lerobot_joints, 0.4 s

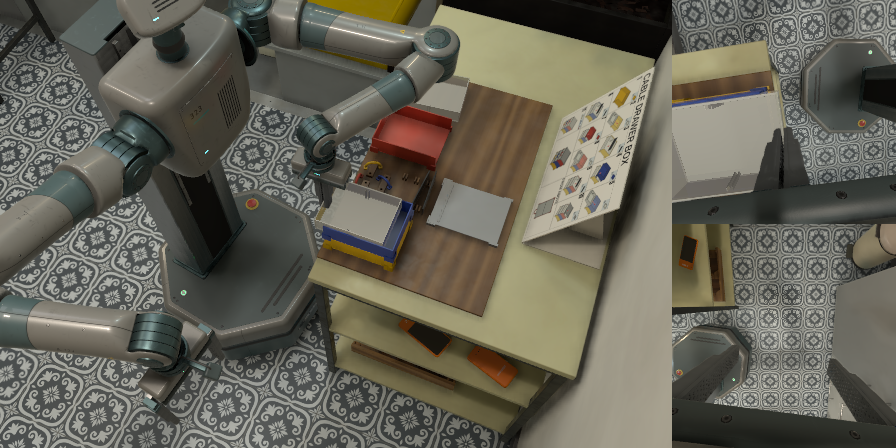R joints -7 114 10 114 113 -82 26, 442 -510 261, 0 0 -100, 0 -100 0, 128. L joints 89 19 -90 133 -92 91 32, 384 26 112, 1 0 -100, -99 -15 -1, 2. Torso joints 665. Base. Camera 881 -627 1439, -29 40 -87, 85 52 -4
{"right_j1.pos": -7.0, "right_j2.pos": 114.1, "right_j3.pos": 9.6, "right_j4.pos": 114.0, "right_j5.pos": 112.7, "right_j6.pos": -82.1, "right_j7.pos": 26.0, "right_grip.pos": 100, "left_j1.pos": 88.8, "left_j2.pos": 18.9, "left_j3.pos": -90.4, "left_j4.pos": 132.8, "left_j5.pos": -91.7, "left_j6.pos": 90.5, "left_j7.pos": 32.3, "left_grip.pos": 2, "t1.pos": 665.3, "forward.pos": 0.0, "left.pos": 0.0, "turn_left.pos": 0.0}

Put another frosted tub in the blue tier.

{"right_j1.pos": -7.0, "right_j2.pos": 114.0, "right_j3.pos": 9.5, "right_j4.pos": 114.1, "right_j5.pos": 112.5, "right_j6.pos": -82.0, "right_j7.pos": 26.0, "right_grip.pos": 100, "left_j1.pos": 87.6, "left_j2.pos": 20.4, "left_j3.pos": -92.2, "left_j4.pos": 130.1, "left_j5.pos": -94.1, "left_j6.pos": 89.3, "left_j7.pos": 28.2, "left_grip.pos": 0, "t1.pos": 666.9, "forward.pos": 0.0, "left.pos": 0.1, "turn_left.pos": 0.0}
